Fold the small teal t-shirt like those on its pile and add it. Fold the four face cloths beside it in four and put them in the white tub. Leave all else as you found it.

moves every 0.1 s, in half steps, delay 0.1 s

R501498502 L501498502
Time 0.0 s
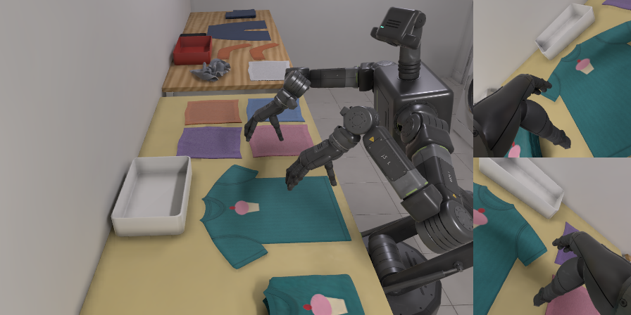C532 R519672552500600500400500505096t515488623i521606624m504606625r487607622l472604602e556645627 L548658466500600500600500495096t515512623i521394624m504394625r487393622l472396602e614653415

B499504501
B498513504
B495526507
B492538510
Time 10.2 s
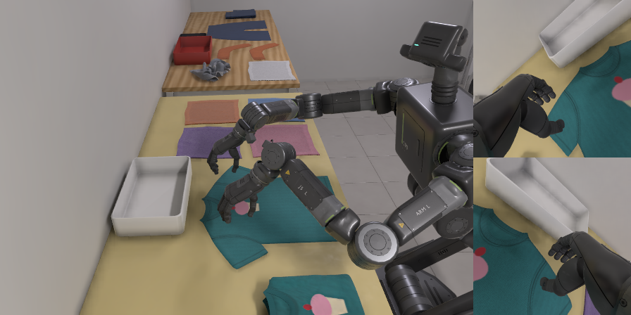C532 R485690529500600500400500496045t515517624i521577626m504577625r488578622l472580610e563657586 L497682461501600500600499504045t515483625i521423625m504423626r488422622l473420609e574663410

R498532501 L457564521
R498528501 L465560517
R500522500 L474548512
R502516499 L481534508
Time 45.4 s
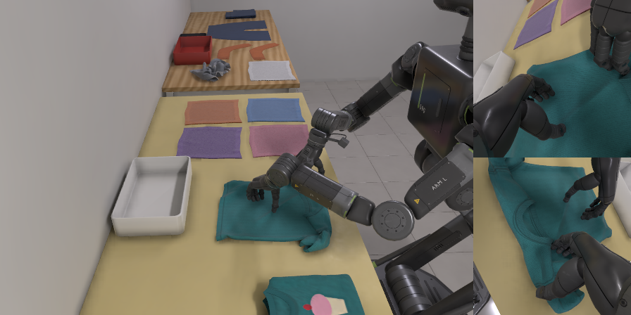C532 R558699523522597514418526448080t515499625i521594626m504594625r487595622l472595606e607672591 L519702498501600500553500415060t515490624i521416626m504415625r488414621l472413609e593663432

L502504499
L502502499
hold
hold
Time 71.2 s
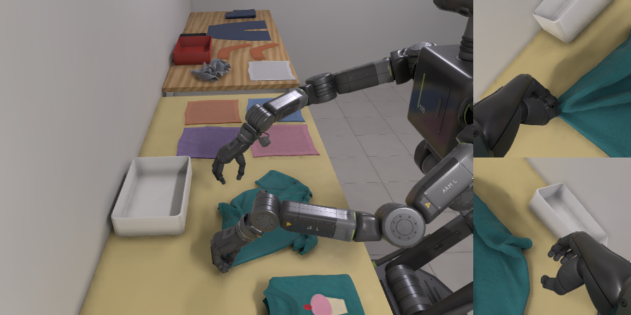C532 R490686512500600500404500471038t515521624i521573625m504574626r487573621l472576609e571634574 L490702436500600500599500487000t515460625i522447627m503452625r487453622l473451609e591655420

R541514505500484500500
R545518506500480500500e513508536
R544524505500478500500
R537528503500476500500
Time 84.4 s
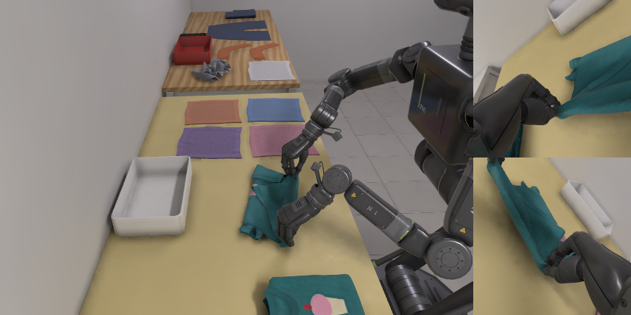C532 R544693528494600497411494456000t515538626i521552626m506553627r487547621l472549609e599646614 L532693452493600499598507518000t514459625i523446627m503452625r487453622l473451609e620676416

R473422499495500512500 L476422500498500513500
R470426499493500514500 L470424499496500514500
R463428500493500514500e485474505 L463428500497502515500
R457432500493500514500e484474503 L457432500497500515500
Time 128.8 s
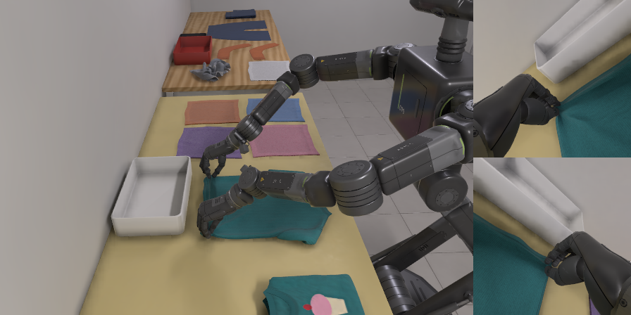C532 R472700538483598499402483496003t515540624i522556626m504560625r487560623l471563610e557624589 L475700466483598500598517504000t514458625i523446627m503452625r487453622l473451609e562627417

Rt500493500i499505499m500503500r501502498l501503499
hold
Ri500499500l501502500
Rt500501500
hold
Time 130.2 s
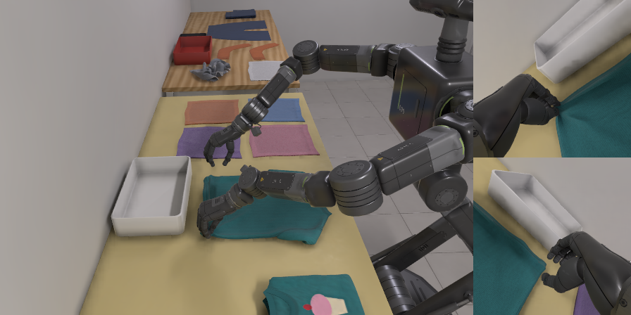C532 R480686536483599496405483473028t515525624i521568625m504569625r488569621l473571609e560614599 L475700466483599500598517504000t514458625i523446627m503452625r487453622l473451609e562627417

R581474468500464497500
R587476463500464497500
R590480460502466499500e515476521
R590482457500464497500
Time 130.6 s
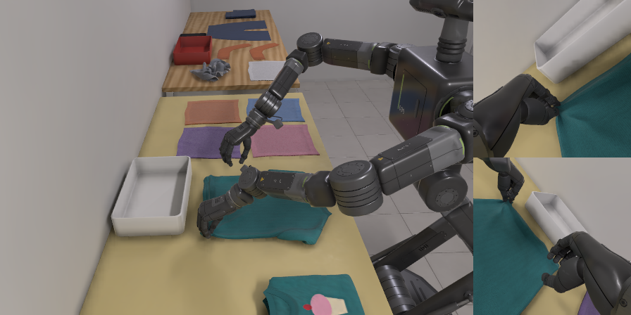C532 R494682531486599493413484454028t515525624i521568625m504569625r488569621l473571609e564609606 L475700466483598500598517504000t514458625i523446627m503452625r487453622l473451609e562627417

R589486456500464497500
R586490453500464497500
R582492451502464499500
R573492450500466497500e490480485
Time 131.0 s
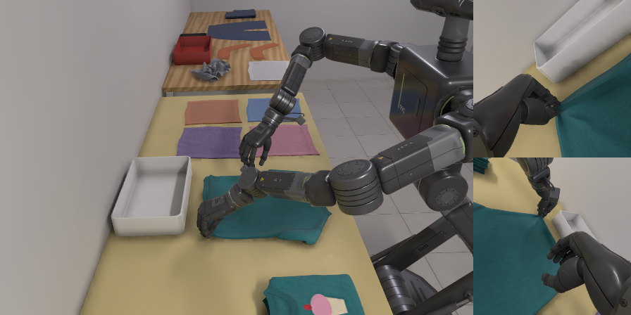C532 R514679521489599490429485431028t515525624i521568625m504569625r488569621l473571609e567606609 L475700466483599500598517504000t514458625i523446627m503452625r487453622l473451609e562627417

R565496447500470497500e485482479
R560500441503474497500e477488467
R556502431504474499500e471494457 L502496499
R556504423503476497500e466496445
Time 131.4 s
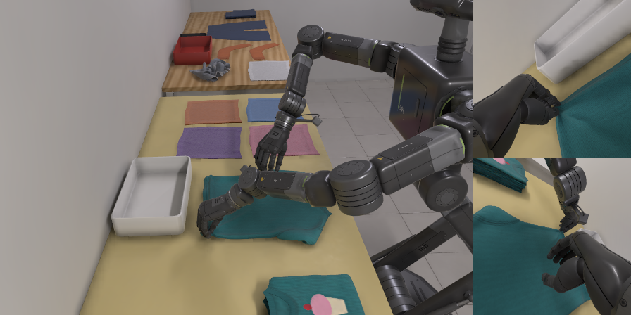C532 R527679510493599490445487418028t515525624i521568625m504569625r488569621l473571609e564603605 L475700466483598500598517504000t514458625i523446627m503452625r487453622l473451609e562627417

R555508416503478497500
R551510412503478497500
R547512407504476499500
R544514407504476499500
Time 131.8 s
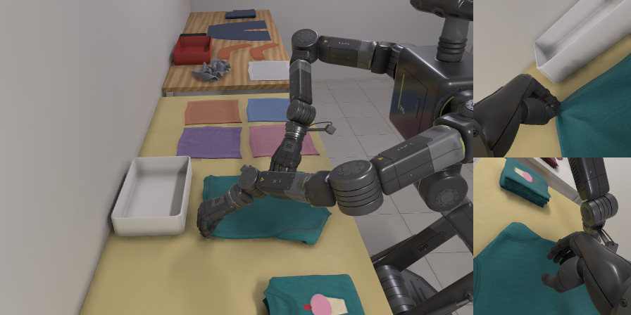C532 R536681496495599491456490411028t515525624i521568625m504569625r488569621l473571609e557603593 L475700466483599500598517504000t514458625i523446627m503452625r487453622l473451609e562627417

R540516408504476499500e470498400
R535518412503478497500
R529524420504480499500
R523530428506480498500e489524420
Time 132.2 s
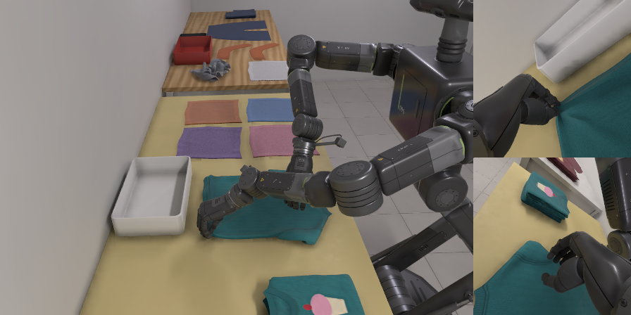C532 R545685475498600494474494404028t515525624i521568625m504569625r488569621l473571609e551603574 L475700465483599500598517504000t514458625i523446627m503452625r487453622l473451609e562627417

R517540440506484498500e494542431
R512546450504488499500e499558446
R510546465504490499500e502550459
R506534474503492500500
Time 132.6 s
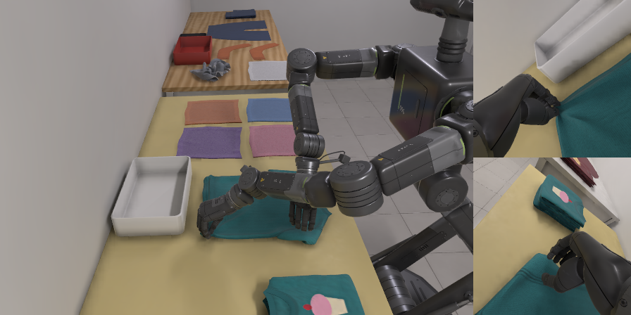C532 R548694463500600499484499401028t515525624i521568625m504569625r488569621l473571609e550610559 L475700465483599500598517504000t514458625i523446627m503452625r487453622l473451609e562627417

R504518486
hold
hold
hold
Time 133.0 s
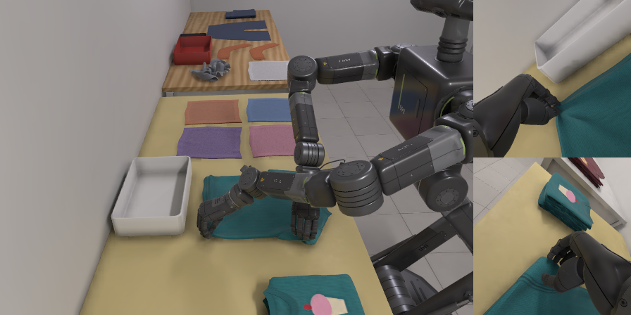C532 R548698460500600500487500401028t515525624i521568625m504569625r488569621l473571609e550614555 L475700465483598500598517504000t514458625i523446627m503452625r487453622l473451609e562627417

hold
hold
R501498504
hold
hold
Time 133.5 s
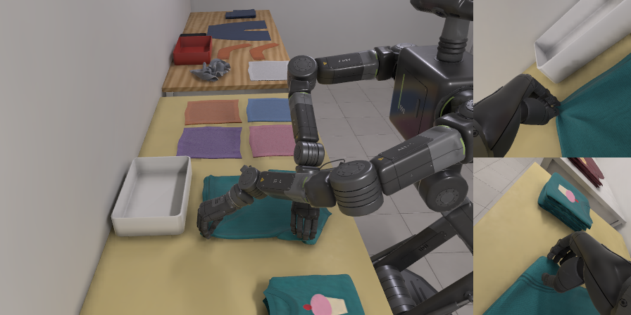C532 R548697461500600500486500401028t515525624i521568625m504569625r488569621l473571609e550614555 L475700465483598500598517504000t514458625i523446627m503452625r487453622l473451609e562627417

hold
R503502503
R501506504
R501510507
R501510507503500500500
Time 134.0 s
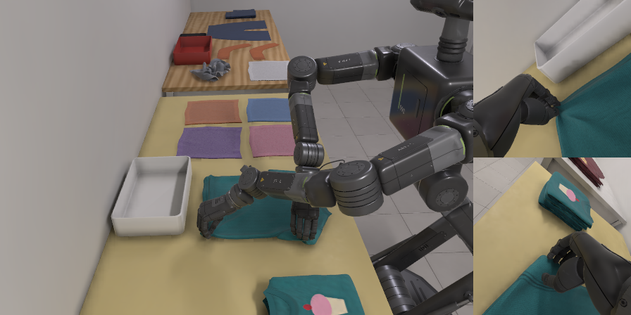C532 R548699461500600500487500401028t515525624i521568625m504569625r488569621l473571609e550615555 L475700465483598500598517504000t514458625i523446627m503452625r487453622l473451609e562627417

R502510509
R502506506
hold
hold
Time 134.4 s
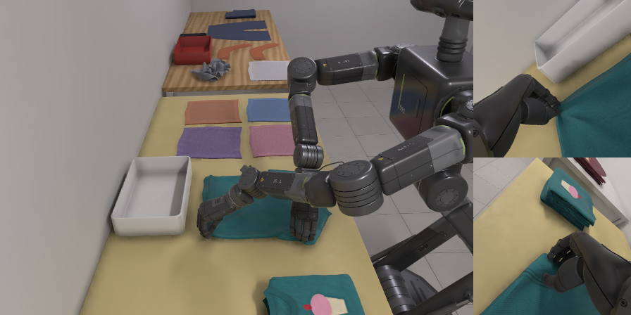C532 R548701462500600501487501401028t515525624i521568625m504569625r488569621l473571609e550616556 L475700465483598500598517504000t514458625i523446627m503452625r487453622l473451609e562627417

hold
R501502502
R501508502
R504512502
R504512502
R503510503
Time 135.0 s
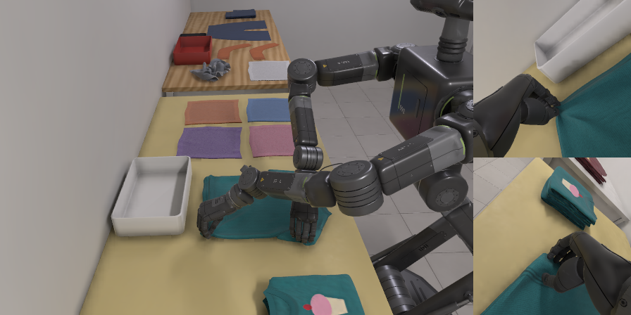C532 R548702462500600501486501401028t515525624i521568625m504569625r488569621l473571609e550617555 L475700465483598500598517504000t514458625i523446627m503452625r487453622l473451609e562627417

R501508502
hold
Rm500501502
hold
R501504504i500501500m501502502
hold
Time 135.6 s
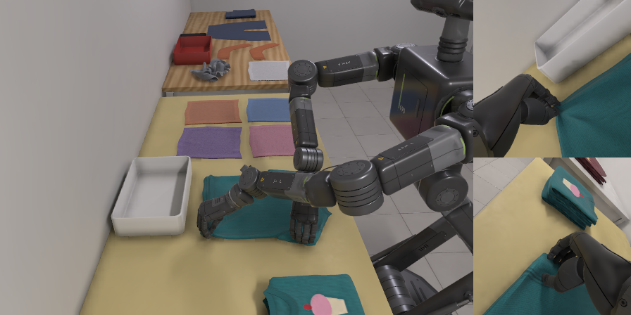C532 R548703462500600500487500401027t515525624i521568625m504567625r488569621l473571609e550618555 L475700465483598500598517504000t514458625i523446627m503452625r487453622l473451609e562627417

Ri500502501m500503502
Rm500504502
hold
Ri501501500
Rt500503500i500496500m500500502r500497500l500497500
Rt500505500i500493500m500496501r500495500l500495500
Rl500495500
Rt500505500i500493499m500495500r500495500l500495500
Rt500505500i500493499m500496500r500495500l500495500
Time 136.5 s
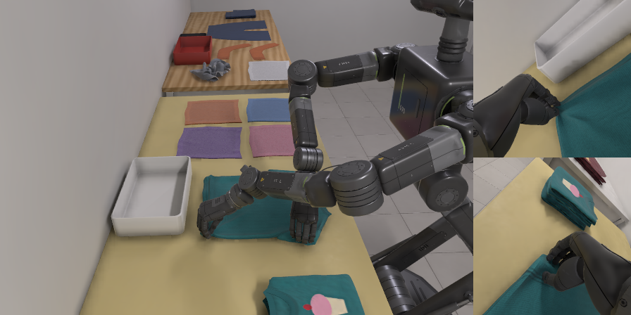C532 R548703462500600500487500401019t515529624i521563626m504563625r488565622l472567609e550618555 L475700465483598500598517504000t514458625i523446627m503452625r487453622l473451609e562627417

R502504506i500494500m500496501r500495500l500495500
Rt500505500i500495500m500497501r500495500l500494500
Rt500506500i500495500m500497501r500495500l500494500
R501506504t500506500i500494500m500496501r500495500l500494500
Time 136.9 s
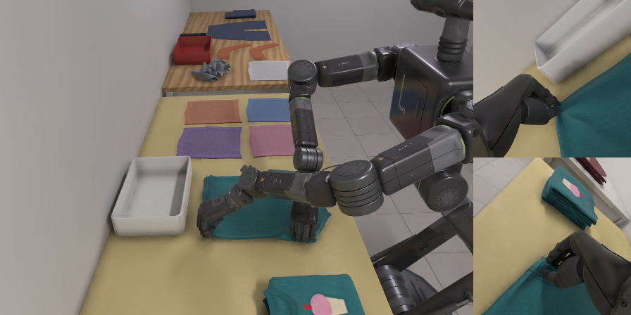C532 R548703462500600500487500401011t515532625i521557626m504559625r488560622l472561609e550618555 L475700465483598500598517504000t514458625i523446627m503452625r487453622l473451609e562627417

Rt500507500i500494500r500495500l500494500
Rt500508499i500493498m500496500r500495500l500494500
R502506506t500504499i500494498m500495500r500495500l500494500
Rr500494500
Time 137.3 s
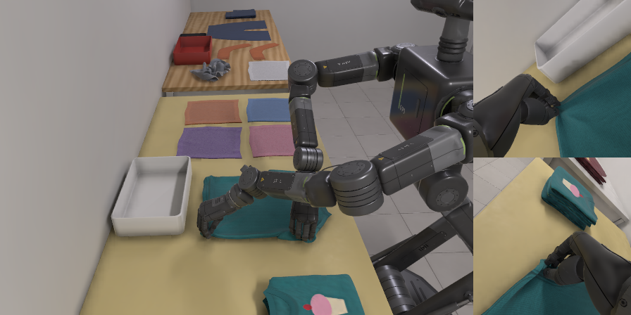C532 R548703462500600500487500401003t515535626i521552626m504554625r488554622l472553610e550618555 L475700465483598500598517504000t514458625i523446627m503452625r487453622l473451609e562627417

R502504506t501512496m500499499r500494500
Rt502527490i498488495m500497497
Rt504540481i497481491m500493495r500498499
R503504503t505543478i497478489m500491495
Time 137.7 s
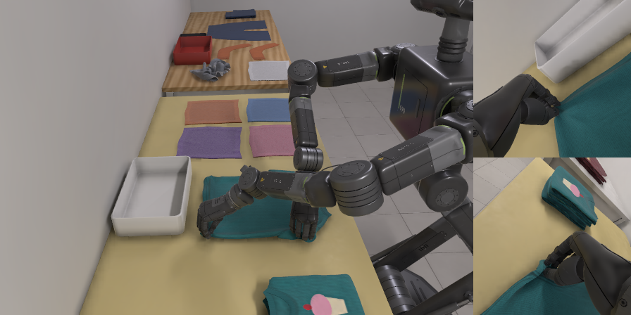C532 R548703462500600500487500401002t515535625i522551626m504552625r487548622l472549610e550618555 L475700465483598500598517504000t514458625i523446627m503452625r487453622l473451609e562627417

hold
Rt505539479m501491496
hold
Rt505539479
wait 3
Rm501490495
hold
R501502504497500500500 L501494502
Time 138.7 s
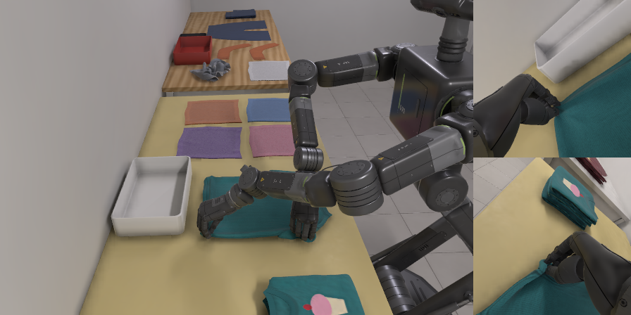C532 R548703462500600501487501401000t515540625i522553626m503553625r487548622l472549610e550618555 L475700465483598500598517504000t514458625i523446627m503452625r487453622l473451609e562627417

R501494504494500500500 L501488504496500501500
R501484507491500502500 L502478506493498501500
R501472510487500503500 L503472510489498502500
R502466514484502503500 L502468511489498502500
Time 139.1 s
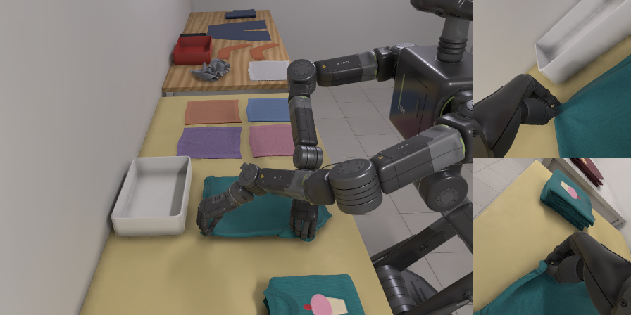C532 R548702462500600497487497401000t515541624i522553626m503553625r487548622l472549610e550618558 L475698466483598497598518504000t514458625i523446627m503452625r487453622l473451609e562626417

R503464516481502503500 L501468517486498502500
R503464519480500501500 L501468517486498502500
R503464521479500503500 L503468521484496503500
R502464524477500504500 L503468521483496501500
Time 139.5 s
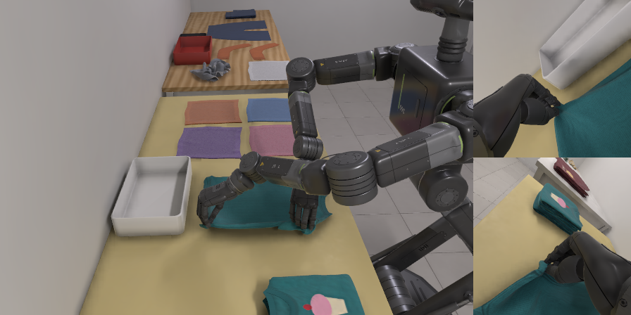C532 R548694465498599483486483402000t515541624i522553626m503553625r487548622l472549610e551620568 L475691468481597487598519504000t514459625i523446627m503452625r487453622l473451609e560623420

R503468529477500504500 L502470527481496503500
R500468531476500502500 L499472527481496503500
R502474533476500502500 L501478528481496503500
R502480533476500502500 L501482528483496501500e488488547
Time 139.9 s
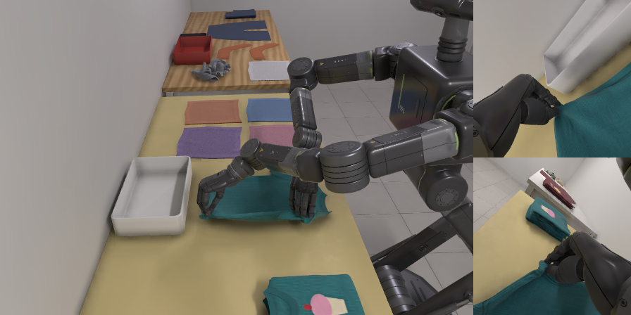C532 R548688470495595468486467406000t515542624i522553626m503553625r487548622l472549610e555624581 L475686473480595474598521504000t514459625i523446627m503452625r487453622l473451609e557620427

R502488530477500504500 L502488527483496501500
R502492530477500504500 L501492526481496503500
R502494530477500504500 L501494528481496503500
R503496531477500504500 L501496528484496503500
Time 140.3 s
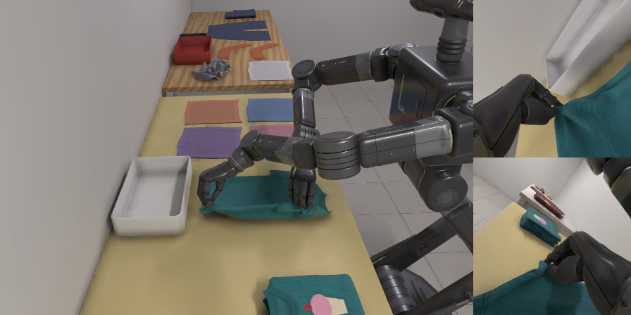C532 R547685476493588453487452413000t515542624i522553626m503553625r487548622l472549610e560630592 L475684478480590462597523504000t514459625i523446627m503452625r487453622l473451609e555618437

R502496530477498504500 L501496528484496503500
R501498528476500502500 L501498526483496501500
R501502526477500504500 L501500526483496501500
R501510526479500503500 L502508524483496501500
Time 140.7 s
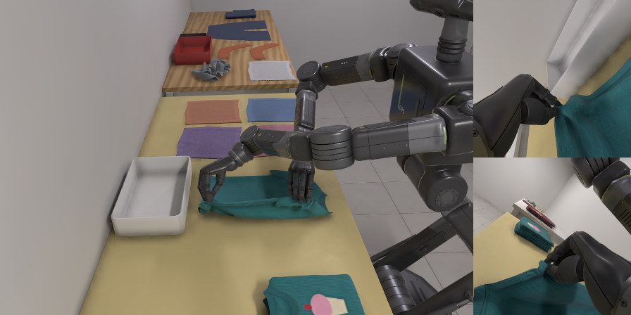C532 R547684482491579439489438422000t514542624i522553626m503553625r487548622l472549610e566634600 L474684483480585452597525504000t514459625i523446627m503453625r487453622l473451609e555620448

R501520526479500503500 L501520523483496501500e514540562
R503530521481500503500 L500532518483496501500e521554564
R503536516484500503500 L500538513484496500500e526556564
R502534509487500503500 L502536509487496500500e528546560
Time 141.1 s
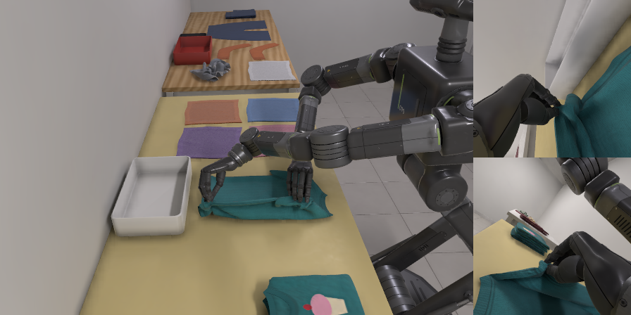C532 R547689486490569429490428431000t514542624i522553626m503553625r487548622l472549610e572640604 L474688487481579441597526504000t514459625i523446627m504453625r487453622l473451609e557627460

R503532503490500501500 L504532505490498501500e524538553
R501526502494500500500 L503526503493498501500e526530546
R502518499497500500500 L503520500494500500500
R502512499 L502514499497500500500
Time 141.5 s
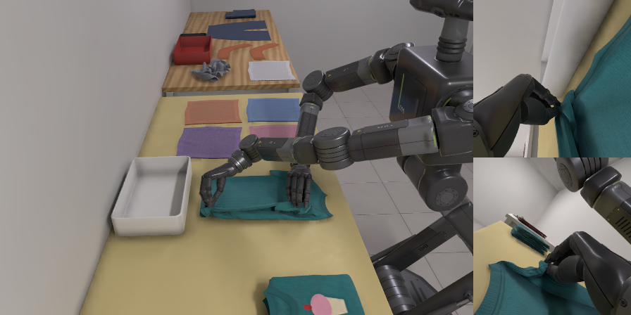C532 R547695488490565424491424436000t514542624i522553626m503553625r487548622l472549610e574645603 L474695489483575436597526504000t514459625i523446627m504453625r487453622l473451609e562635471

L502504499498500501500
R502500499
hold
hold
hold
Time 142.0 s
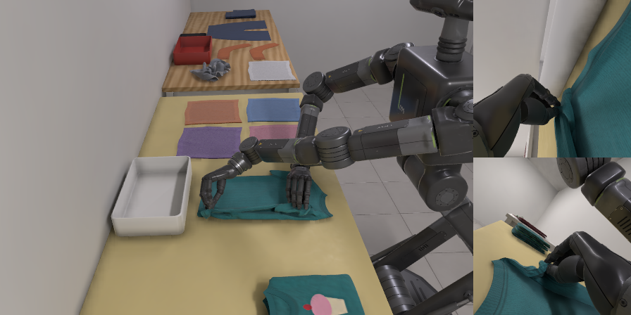C532 R547696488490564424491424436000t514542624i522553626m503553625r487548622l472549610e574646602 L474696489483574435597526504000t514459625i523446627m504453625r487453622l473451609e564636474

hold
hold
R502498496 L503496495
hold
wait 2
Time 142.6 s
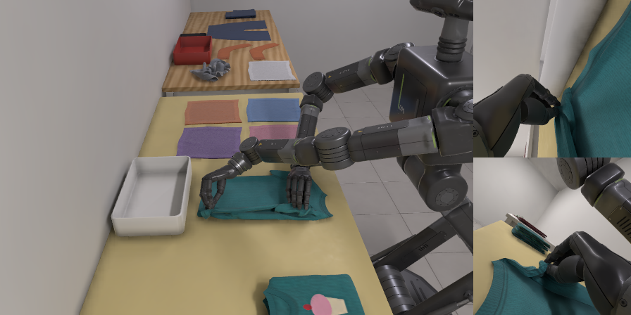C532 R547696487490564424491424436000t514542624i522553626m503553625r487548622l472549610e574646602 L474696488483574435597526504000t514459625i523446627m504453625r487453622l473451609e563636473

hold
R502494499498500501500 L503494500
R503490500 L503490500498500501500
R501484502496500501500 L501486502497500500500
R503482503 L503482500497498500500
R503480503496498501500 L501480502497498500500e504500507
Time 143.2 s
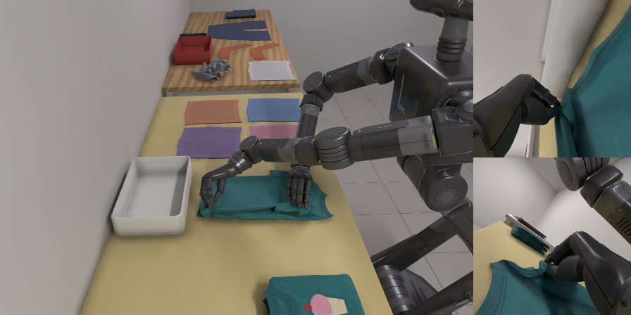C532 R547695487489564424491423437000t514542624i522553626m503553625r487548622l472549610e574645603 L474695489482574435596526503000t514459625i523446627m504453625r487453622l473451609e563636473

R503480503 L501480502497500500500e501500504
R501484502 L503486500497500500500
R501488502498500501500 L503488500
hold
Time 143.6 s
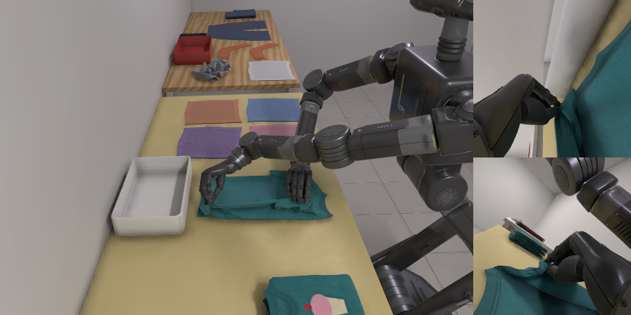C532 R547691488490562422492421439000t514542624i522553627m503553625r487548622l472549610e574644604 L474692489483572433597526504000t514459625i523446627m504453624r487453622l473451609e563635474

hold
hold
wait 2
Rt505535481i497477489m502491495r500501500l500501500 L503496497t506464480i496524489m501508496r500499500l499499500
Rt503519491i498489495m502499498r499507501l498507501 Lt503480490i498510496m501498499r500492501l498493501
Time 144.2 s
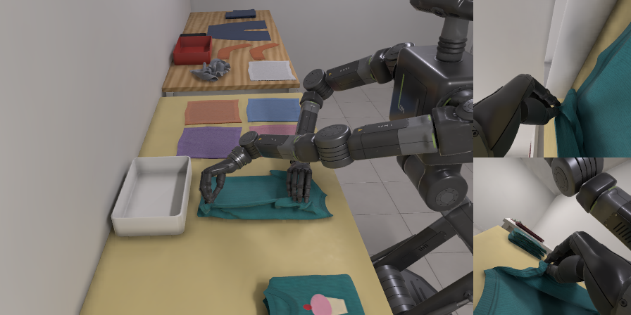C532 R547690489489561422492421439000t514542624i522553627m503553625r487548622l472549610e574644604 L474691489483572433597526504000t514459625i523446627m503453624r487453622l473451609e563635474

Rt501496499i499506499m501509500r499516501l499515501 Lt501504498i498494499m500485501r500487501l498484501
Rt501483500i500514499m501513500r499519500l500517500 Lt501516500i499487499m501483501r500482500l499481501
Rt501480501i499514499m500514501r501515500 Lt501519501i498484500m501486500l501487499
Ri500512499m500509500r501508499 Lt501517501i499487499m501489500r500490499
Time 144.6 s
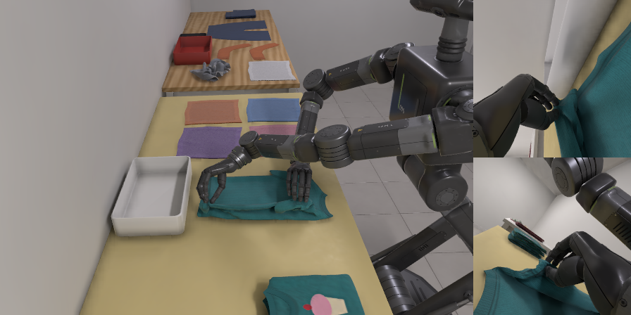C532 R547690489489561422492421439013t515535624i521562626m504563625r486564622l471564610e574644604 L474691489483572433597526504012t515466624i521439626m503439625r487438622l471434611e563635474

Rt500494500i500504500m500503500l501505499 Lt500506500i500496499m501494500l501497499
Ll501497500
Rt500501500 Lt500498500
Rt500501500
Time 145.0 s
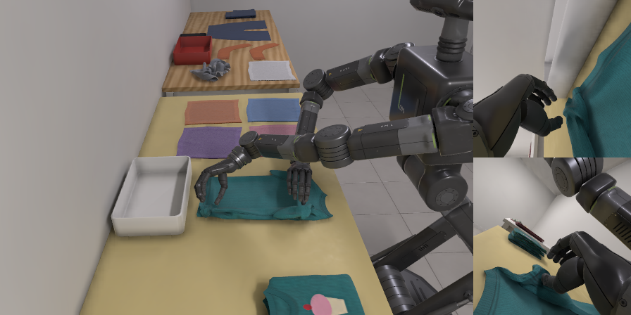C532 R547690489489561422492421439029t515524624i521569625m504569625r487569621l472570609e574644604 L474691489483572433597526504029t515476624i521431625m504431625r487431621l473429609e563635474

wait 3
R502500511503500500500 L504496507
R501502526504500499500 L506494519504500502500
R500504540509502498500 L508490530508502501500
R501504547510502497500 L510488531510502499500
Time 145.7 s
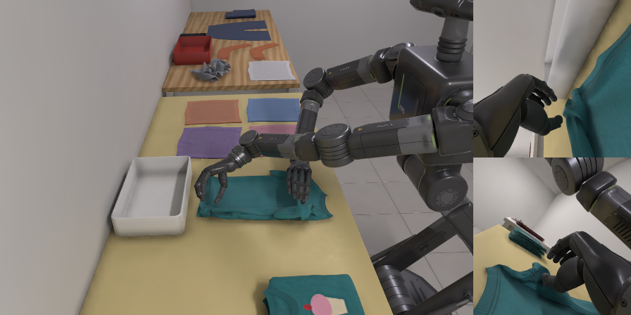C532 R547691491489562423492422438029t515525624i521569625m504569625r487569621l472571609e575642606 L474691491483572433596526504028t515475624i521431625m504431625r487431621l473429610e564635476

R500502552513504497500 L511486519511506498500
R497500555515508495500 L512484508516510497500
R497494555516512494500 L515480495520514496500
R496490554519516494500 L519478494523518493500
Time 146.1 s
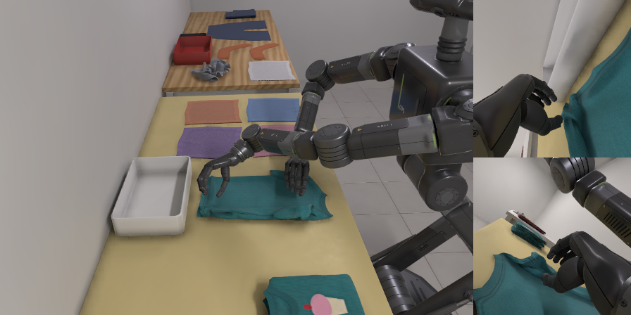C532 R547692501489568427489426433029t515525624i521569625m504569625r487569621l472571609e578637613 L476689496482577439597525503028t515475624i521431625m504431625r487431621l473429610e561633470

R493488553520518493500 L523478490523520493500
R493486553520518493500 L525476492523520493500
R490482553520518493500 L529474491523520493500
R487480553520518493500 L533472493525520492500
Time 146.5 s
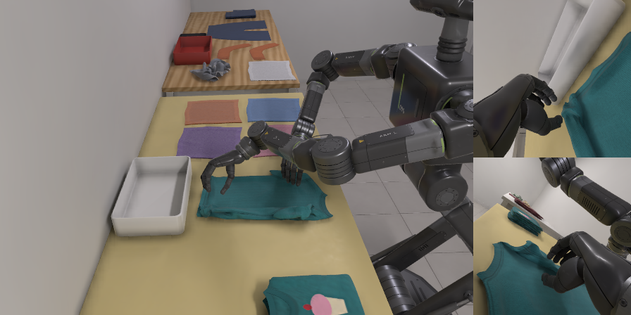C532 R545691512485577438478436426029t515525624i521569625m504569625r487569621l472571609e584630622 L479686496478586454597522494028t515475624i521431625m504431625r487431621l473429610e558632450

R486478551519518492500 L535470491525520492500e504488418
R486474551519518492500 L539468490525518492500
R483470551520518493500 L542466491523518493500
R480468551520518493500 L545466491523520493500
